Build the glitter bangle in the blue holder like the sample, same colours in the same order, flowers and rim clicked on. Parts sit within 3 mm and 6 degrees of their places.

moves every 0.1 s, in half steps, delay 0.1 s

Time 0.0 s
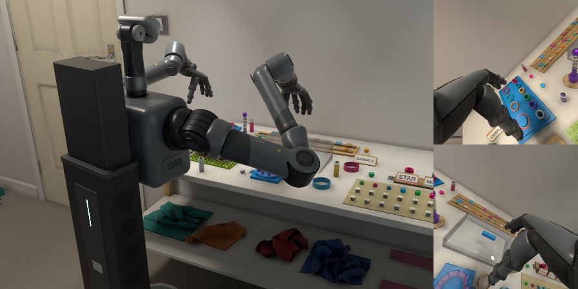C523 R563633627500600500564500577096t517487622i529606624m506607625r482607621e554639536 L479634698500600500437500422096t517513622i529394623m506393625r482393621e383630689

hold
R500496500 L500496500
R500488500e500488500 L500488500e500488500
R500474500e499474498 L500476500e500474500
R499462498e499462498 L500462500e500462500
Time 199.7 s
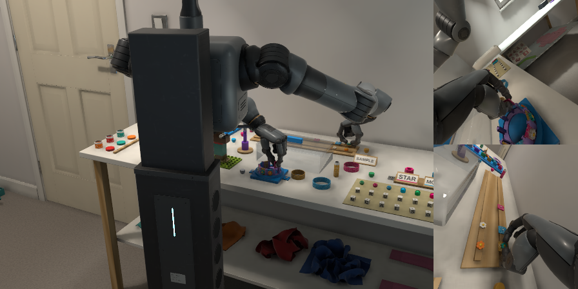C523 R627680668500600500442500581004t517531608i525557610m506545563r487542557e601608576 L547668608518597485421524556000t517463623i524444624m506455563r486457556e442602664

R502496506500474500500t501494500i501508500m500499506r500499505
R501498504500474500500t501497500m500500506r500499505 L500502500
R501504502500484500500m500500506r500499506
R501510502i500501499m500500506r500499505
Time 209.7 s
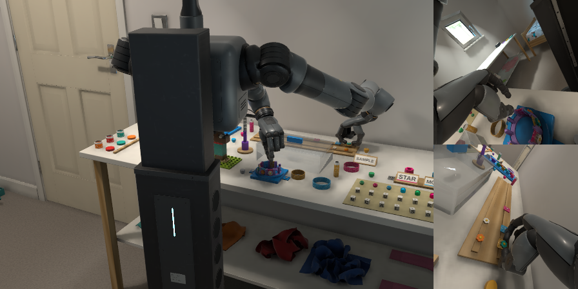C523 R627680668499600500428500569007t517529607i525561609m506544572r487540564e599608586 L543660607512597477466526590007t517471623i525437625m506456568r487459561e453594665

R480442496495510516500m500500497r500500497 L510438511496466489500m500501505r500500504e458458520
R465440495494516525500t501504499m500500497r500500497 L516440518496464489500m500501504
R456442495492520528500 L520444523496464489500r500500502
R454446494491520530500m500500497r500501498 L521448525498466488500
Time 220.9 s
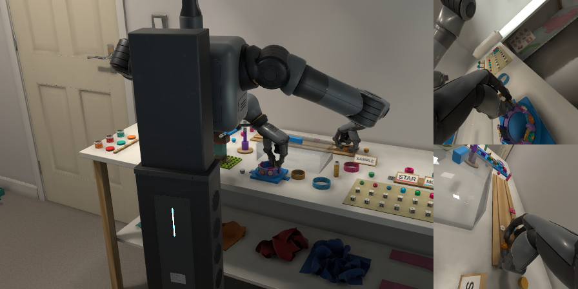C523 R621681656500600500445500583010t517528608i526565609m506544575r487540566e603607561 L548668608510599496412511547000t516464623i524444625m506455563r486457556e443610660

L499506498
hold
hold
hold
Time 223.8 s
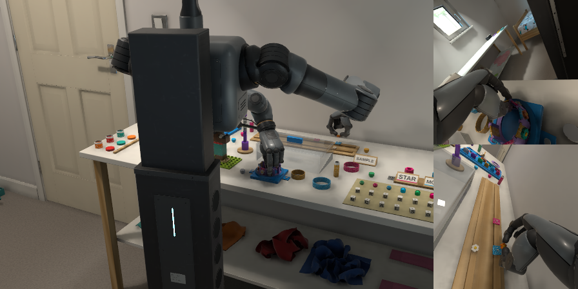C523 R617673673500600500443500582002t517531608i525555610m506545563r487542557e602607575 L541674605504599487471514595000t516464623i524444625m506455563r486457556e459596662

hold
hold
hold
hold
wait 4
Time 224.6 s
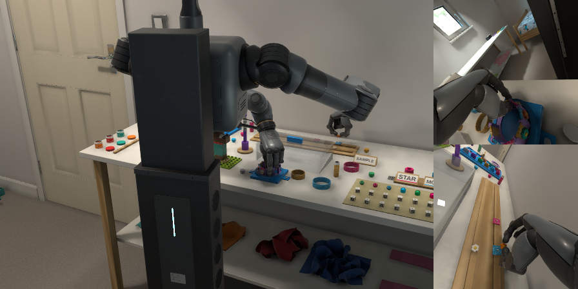C523 R617673673500600500443500582002t517531608i525555610m506545563r487542557e602607575 L541674605504599487471514595000t516464623i524444625m506455563r486457556e459596662

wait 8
Lt504489497
hold
hold
hold
hold
R500516500t501509496i499492495r500501500
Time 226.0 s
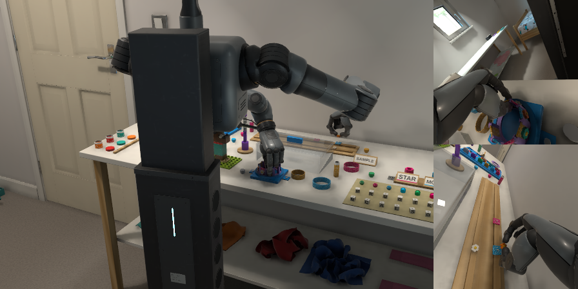C523 R617673673500600500443500582002t517531608i525555610m506545563r487542557e602607575 L541674605504599487471514595000t517464623i524444625m506455563r486457556e459596662

R500532500500502500500t502513494i499488492
R500532500t502514494
R500524500i499487492
R500518500 Lt503489497
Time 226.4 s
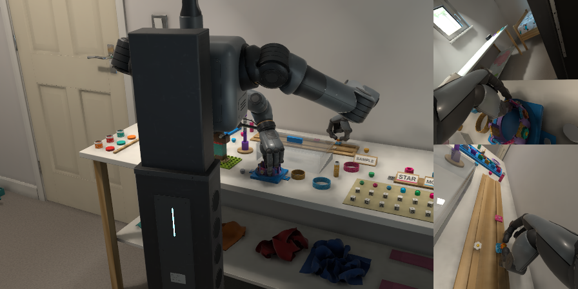C523 R618679673500600500444500583002t517531608i525555610m506545563r486543557e600610577 L542674605504599487471514595000t517464623i524444625m506455563r486457556e459596662

R497516499
R497522499
R499528498
R499528498
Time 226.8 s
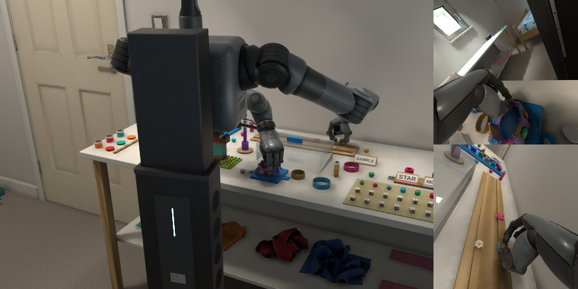C523 R618680673501600501444500583003t517531607i525555609m506545563r486543557e600610577 L541674605504599487471514595000t517463623i524444625m506455563r486457556e459596662

hold
R501512496
R501500496
R501498496
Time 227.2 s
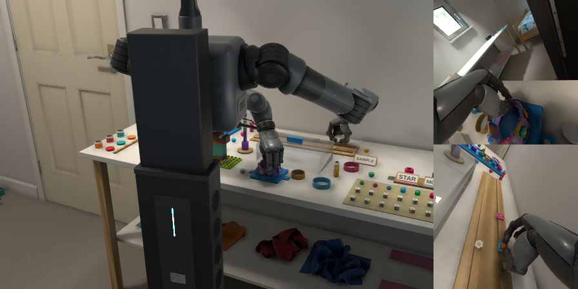C523 R617680674501600500444500583003t515531607i525555609m506545563r486543557e600610577 L541674605504599487471514595000t516463623i524444625m506455563r486457556e459596662

R499498498
hold
hold
hold
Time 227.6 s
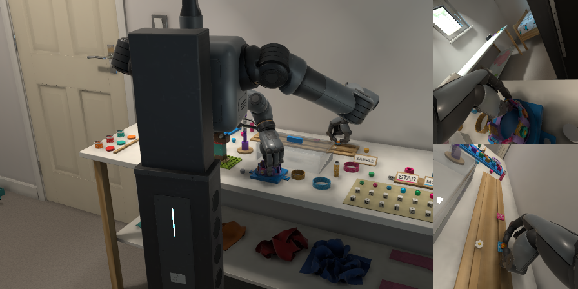C523 R617680673500600500444500583002t515531608i525555610m506545563r486543557e600610577 L541674605504599487471514595000t517463623i524444625m506455563r486457556e459596662

hold
hold
hold
hold
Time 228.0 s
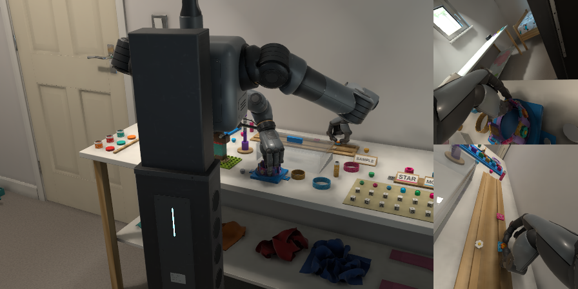C523 R617680673500600500444500583002t515531608i525555610m506545563r486543557e600610577 L541674605504599487471514595000t517463623i524444625m506455563r486457556e459596662

hold
hold
Rt502510496i499491495
Rt501503499i500497499
Rt500499500i500501500
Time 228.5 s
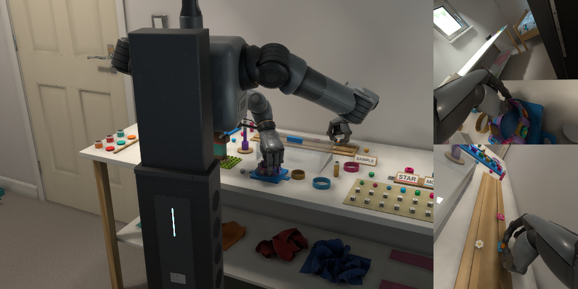C523 R617680673500600500444500583002t515531608i525555610m506545563r486543557e600610577 L541674605504599487471514595000t517463623i524444625m506455563r486457556e459596662

Rt500498500i500502500
Rt500497500i500503500
Rt500497500i500503500
Rt501494500i501508500m500499504r500499504
Rt502496500i501508500m500500506r500498506 Li499509497
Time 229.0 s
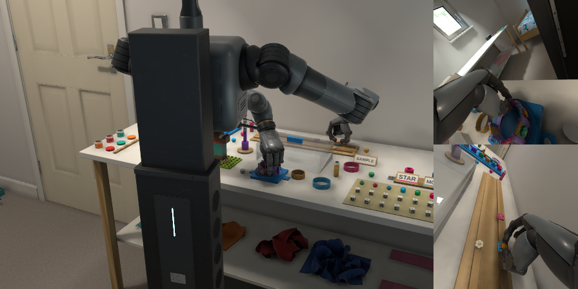C523 R617680673500600500444500583006t515529608i525558610m506545563r486543557e600610577 L541674605504599487471514595000t517463623i524444625m506455563r486457556e459596662

Rt502499500m500500506r500498507
Ri500503499m500500506r500499505
Ri500501499m500500505r500500504
Rm500500504r500500502
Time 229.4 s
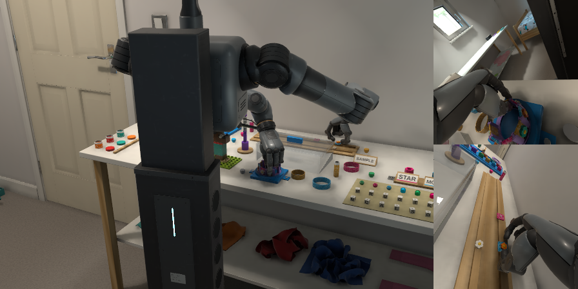C523 R617680673500600500444500583012t517526608i526566609m506544571r487540564e600610577 L541674605504599487471514595000t517463623i524444625m506455563r486457556e459596662

R500500500500496500500m500500502
R500498500500486500500
R501496502500476500500
R501496504500472500500
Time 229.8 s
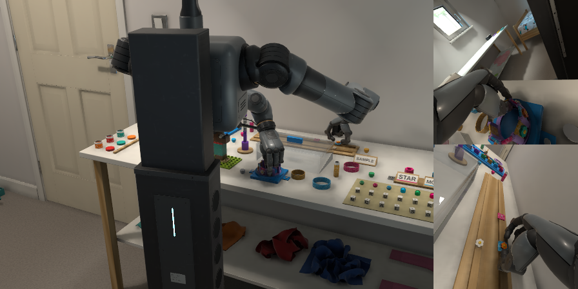C523 R617680673500600500440500580012t517526608i526566609m506544574r487540566e600610578 L541674605504599487471514595000t517463623i524444625m506455563r486457556e459596662

R501500504500472500500
R501506502
R500510500500496500500 Li499510496
hold
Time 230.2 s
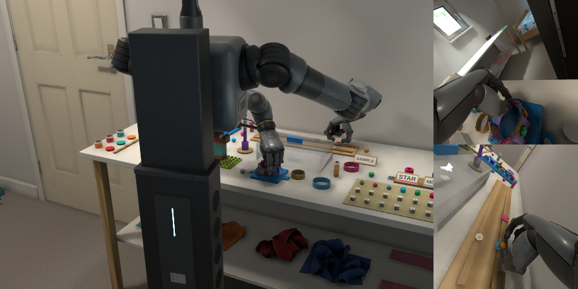C523 R618680674500600500427500568012t517526608i526566609m506544574r487540566e598609585 L541674606504599487471514595000t517463623i524444625m506455563r486457556e459596662

hold
hold
hold
hold
